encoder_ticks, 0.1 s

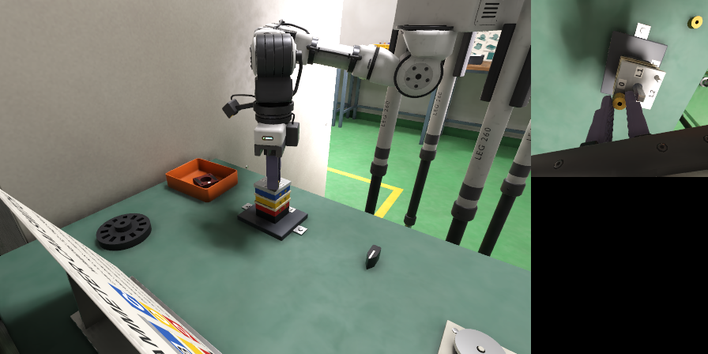R joints 48 100 -86 111 -79 90 -77, 692 69 113, -1 0 -100, -64 -77 0, 17. Torso joints 633. Base. Camera 945 510 390, -41 -78 -47, -88 48 -1
2593,3187,1069,3314,1153,3072,1175,17,633,0,0,2048

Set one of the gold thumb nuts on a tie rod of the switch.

2594,3212,1047,3314,1168,3047,1523,0,633,0,0,2048
